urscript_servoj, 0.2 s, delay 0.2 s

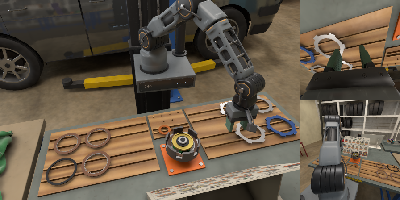R joints -30 45 87 0 47 29, 510 261 83, 0 0 -100, 2 -100 0, 49. Torso joints 541. Base. Camera 1009 -102 673, -77 5 -64, 11 99 -5
servoj([-0.5261, 0.7877, 1.5258, -0.0027, 0.8273, 0.5050])
rq_move(122)
set_torso([0.541])
set_base([0.000, 0.000, 0.0000])

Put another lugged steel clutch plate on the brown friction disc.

servoj([-0.6556, 0.9406, 1.3729, 0.0035, 0.8189, 0.6529])
